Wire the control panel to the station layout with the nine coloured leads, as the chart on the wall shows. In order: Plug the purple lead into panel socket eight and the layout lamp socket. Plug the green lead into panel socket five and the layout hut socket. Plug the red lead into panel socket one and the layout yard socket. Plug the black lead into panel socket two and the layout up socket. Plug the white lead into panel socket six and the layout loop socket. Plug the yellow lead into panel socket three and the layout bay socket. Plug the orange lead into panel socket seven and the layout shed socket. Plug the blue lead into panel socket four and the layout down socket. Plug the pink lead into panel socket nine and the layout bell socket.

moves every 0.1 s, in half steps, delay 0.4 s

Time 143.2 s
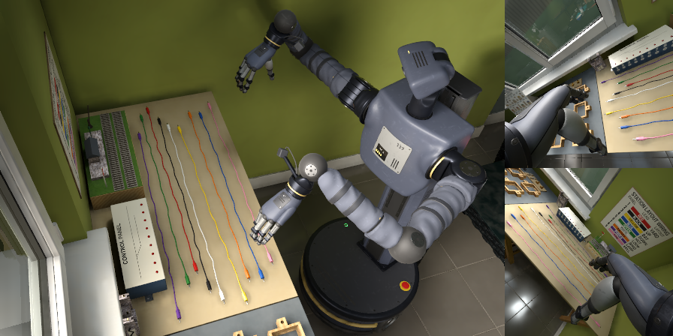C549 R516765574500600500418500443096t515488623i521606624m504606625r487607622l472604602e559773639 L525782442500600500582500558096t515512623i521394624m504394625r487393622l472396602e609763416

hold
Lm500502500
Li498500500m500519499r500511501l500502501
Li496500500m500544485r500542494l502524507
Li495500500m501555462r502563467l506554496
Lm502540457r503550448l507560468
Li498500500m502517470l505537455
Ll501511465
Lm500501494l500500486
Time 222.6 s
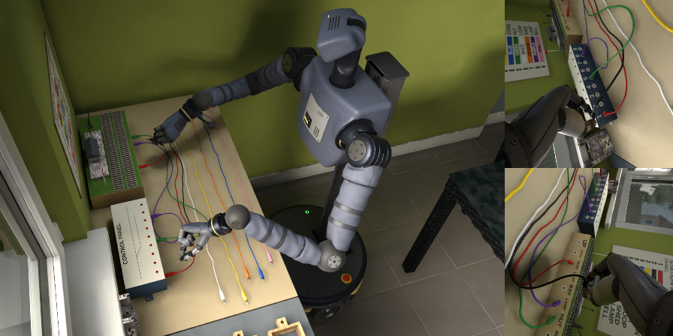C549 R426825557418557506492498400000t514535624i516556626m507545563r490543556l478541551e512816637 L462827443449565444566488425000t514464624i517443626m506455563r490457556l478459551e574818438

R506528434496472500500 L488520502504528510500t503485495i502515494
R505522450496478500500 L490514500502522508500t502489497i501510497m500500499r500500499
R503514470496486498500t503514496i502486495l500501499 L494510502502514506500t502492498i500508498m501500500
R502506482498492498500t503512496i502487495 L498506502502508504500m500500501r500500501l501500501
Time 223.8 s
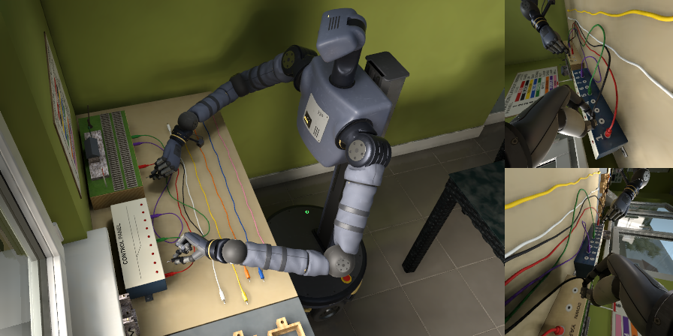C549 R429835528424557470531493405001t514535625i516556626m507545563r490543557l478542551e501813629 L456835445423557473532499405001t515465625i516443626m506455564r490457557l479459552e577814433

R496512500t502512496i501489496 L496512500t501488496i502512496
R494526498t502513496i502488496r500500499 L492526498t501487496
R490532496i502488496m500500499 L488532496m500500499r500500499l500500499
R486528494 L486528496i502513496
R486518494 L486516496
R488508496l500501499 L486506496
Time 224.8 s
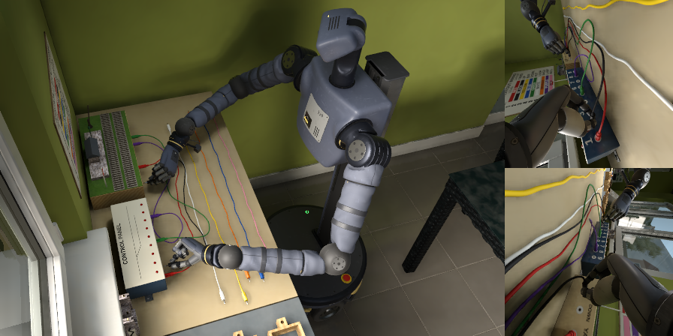C549 R426842527424557470531493405000t514535624i516556626m507545563r490543557l478541551e501814627 L453842444423558473532499405000t514464624i516443626m506455563r490457556l478459551e574816436

R494500496t502516494i502484494 L496500496t502485495i503515494
Rt502519493i503482493 Lt502482494i503518493
Rt502521492i503480492 Lt502480493i503519492
Rt503523491i504478490 Lt503477491i504521491
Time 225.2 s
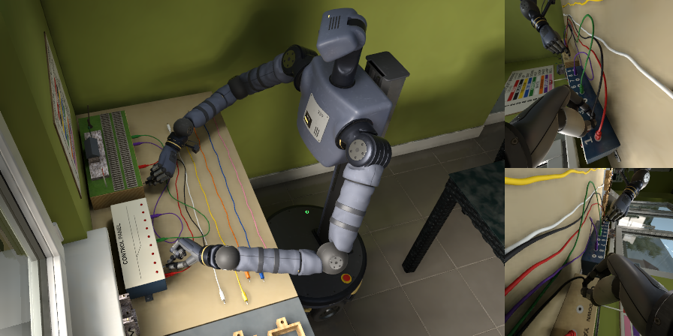C549 R424842527424557470531493405000t515535624i516556626m507545563r490543556l478542551e500814626 L451842444423558473532499405000t514464624i516443626m506455563r490457556l478459551e572815436

Rt503525490i502475488 Lt503475490i505524490
Rt504526489i502473487 Lt503472488i505526487
R492500498t505528488 L494500496t504471487i506528486
R490500496i506473486 L492500496
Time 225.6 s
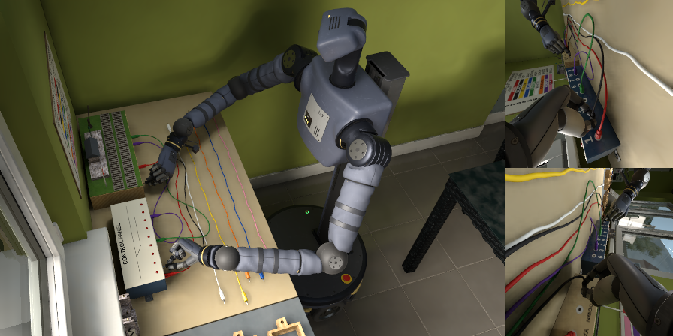C549 R424842526424557470531493405000t515536624i519556626m507545563r490543556l478542551e500814625 L451842444423558473532499405000t514464624i516443626m506455563r490457556l478459551e572815436

R488500496 L490500494l500499500
R488502498 L488502494
R488502500 L488502494
Rt503522491i504479491 Lt503478491i504521490
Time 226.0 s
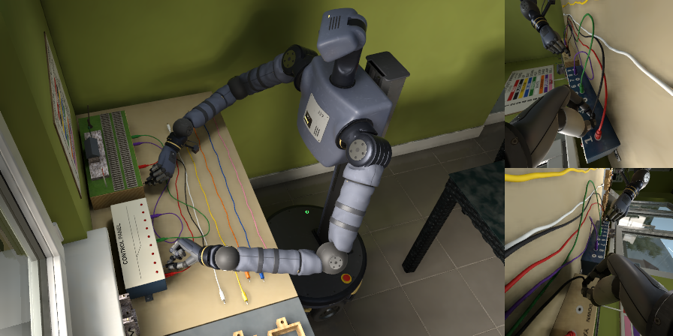C549 R424842526424558470531493405000t514536624i516556626m507545563r490543556l478542551e499814625 L451842444423558473532499405000t513464624i516444626m506455563r490457556l478459551e572815436

R494502500t501508498i501493498 L496500498t501492498i501508498
R498502500t500499500i500501500 L500500500t500501500i500499500
R498502500t500498500i500502500 L500502500t500502500i500498500
Rt500497500i500502500 Lt500503500i500498500
